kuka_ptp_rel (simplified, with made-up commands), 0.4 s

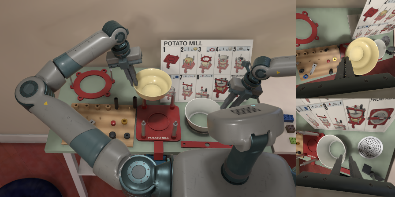R joints 117 37 -125 118 -71 48 -114, 528 -114 109, 0 31 -95, 1 -95 -31, 26. L joints 99 58 -82 108 108 -92 54, 556 287 227, 2 -24 -97, 2 -97 24, 3. Torso joints 614. Base. Camera -299 214 1131, 65 1 -76, 3 -100 1

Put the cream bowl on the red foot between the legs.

L: PTP_REL {A1 -7.24, A2 1.11, A3 -2.29, A4 7.76, A5 -7.19, A6 7.47, A7 4.51}
L: GRIP(0.5)
